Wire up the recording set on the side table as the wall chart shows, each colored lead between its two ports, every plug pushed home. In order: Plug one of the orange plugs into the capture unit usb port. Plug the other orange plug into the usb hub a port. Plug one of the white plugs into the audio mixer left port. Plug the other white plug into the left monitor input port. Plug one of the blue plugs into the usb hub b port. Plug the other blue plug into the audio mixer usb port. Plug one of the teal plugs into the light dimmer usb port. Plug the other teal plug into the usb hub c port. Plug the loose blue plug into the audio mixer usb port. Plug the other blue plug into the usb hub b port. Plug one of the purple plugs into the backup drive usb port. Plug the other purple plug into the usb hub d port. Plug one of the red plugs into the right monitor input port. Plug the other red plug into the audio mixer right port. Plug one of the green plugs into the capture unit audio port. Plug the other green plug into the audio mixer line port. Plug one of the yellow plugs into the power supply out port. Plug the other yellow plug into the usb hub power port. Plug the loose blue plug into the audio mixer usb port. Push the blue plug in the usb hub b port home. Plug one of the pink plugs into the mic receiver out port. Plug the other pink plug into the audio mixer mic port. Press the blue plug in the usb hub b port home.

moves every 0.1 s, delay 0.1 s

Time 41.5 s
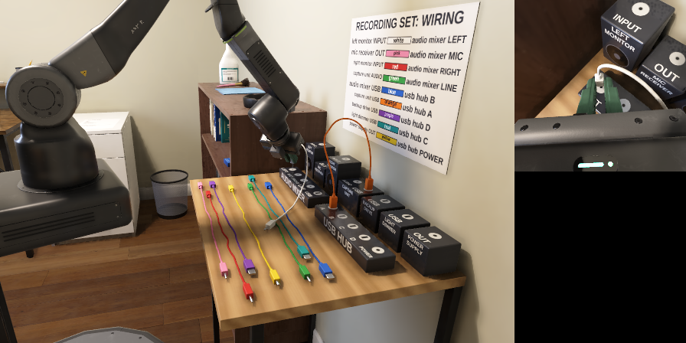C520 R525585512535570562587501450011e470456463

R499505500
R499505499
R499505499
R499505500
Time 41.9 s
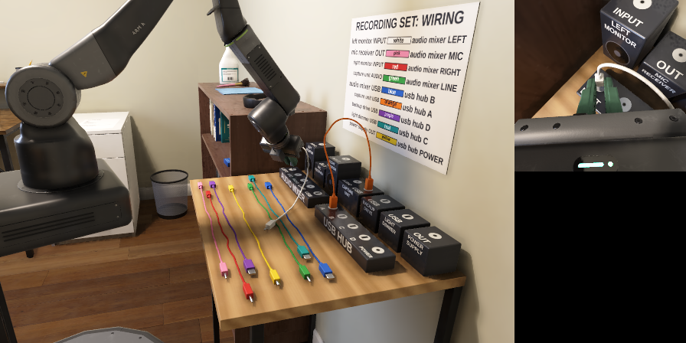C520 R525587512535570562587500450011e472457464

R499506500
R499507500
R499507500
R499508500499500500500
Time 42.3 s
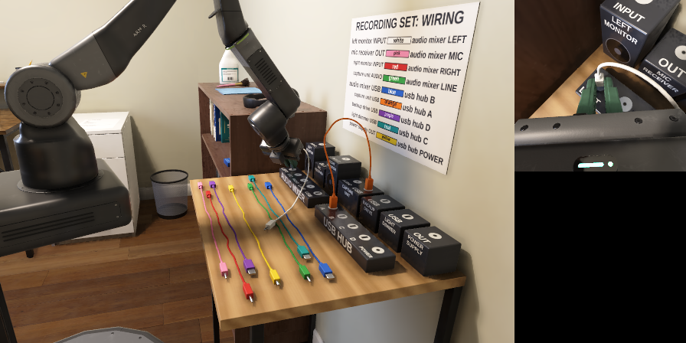C520 R525589512535570562587501450011e473459464

R499510500
R499509500
R499511500
R500500500499500500500
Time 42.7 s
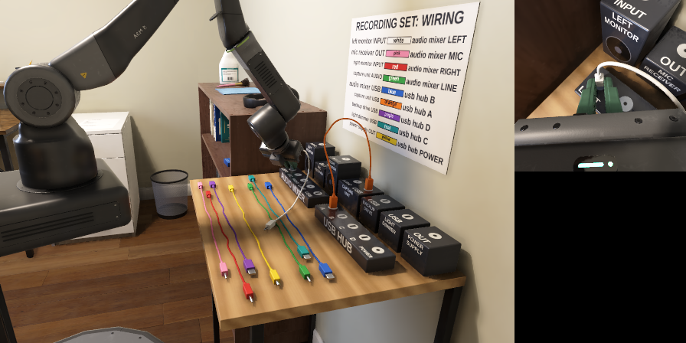C520 R525590512536569563587500451011e474460463

hold
hold
hold
hold
hold
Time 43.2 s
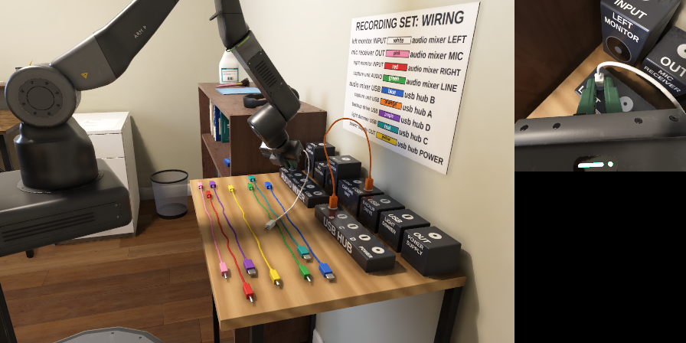C520 R525590512535570563587500451011e474460464

R499499500500500500500
hold
hold
hold
R499499500500500500514
R499499500500500500512
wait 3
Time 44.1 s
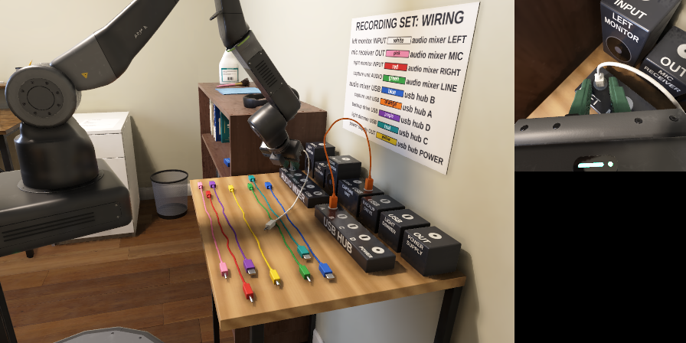C520 R525590512535570563587500451025e474460464

hold
R499498498
R496494494499500500500
R494486491498500501500
R492472488496500502500
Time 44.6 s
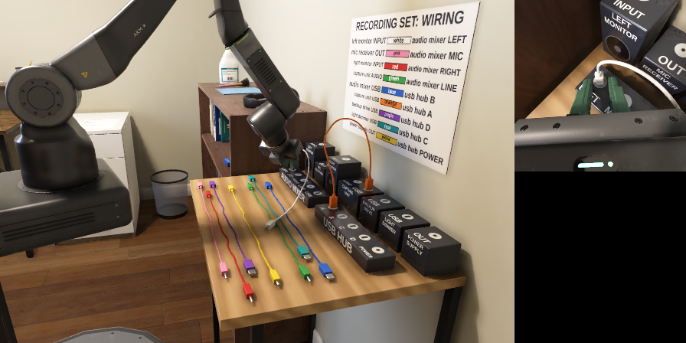C520 R524588511535570562587500451023e473459463

R491461487493500504497
R488456487489500506500
R487458487486501507500
R481471484484501509500
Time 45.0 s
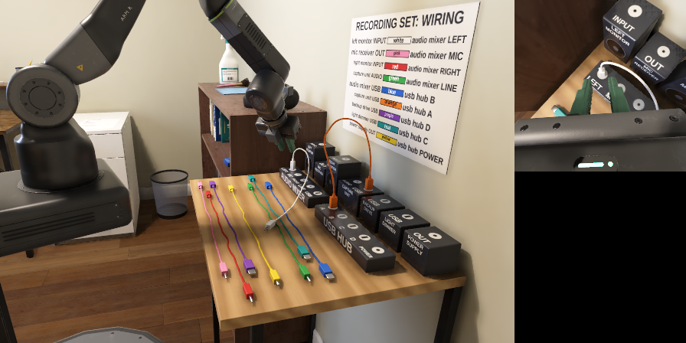C520 R520572505529579553587501451023e460445462

R475487478481500510500
R473500466475500513500
R476507454470500516500
R485513444468500517500
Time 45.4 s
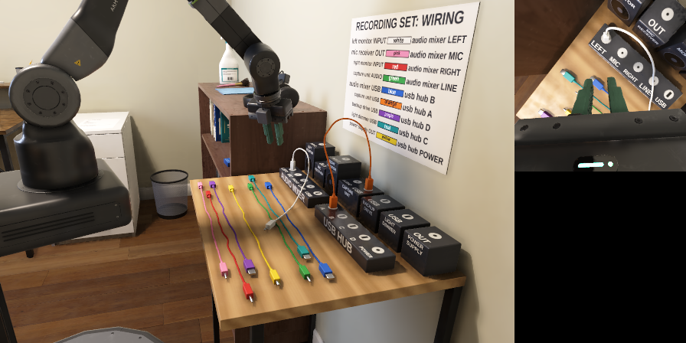C520 R510567494514595526587501451020e448437464

R495517438467500518500
R502519436467501518500
R506521437468501517500
R507521439470500516500
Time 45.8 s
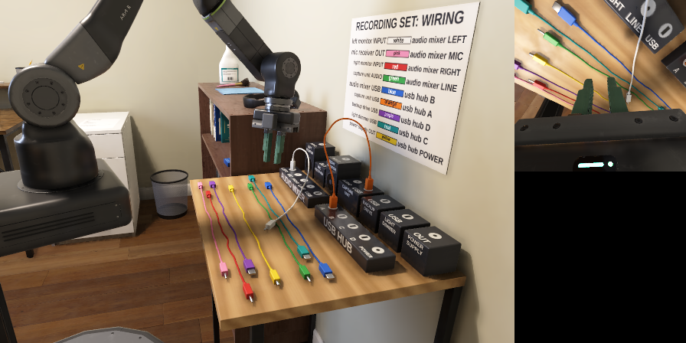C520 R509574468488597481587501450020e456444467

R507520443472500515500
R505518453475500513500
R503517465480499511500
R501515480486499508500
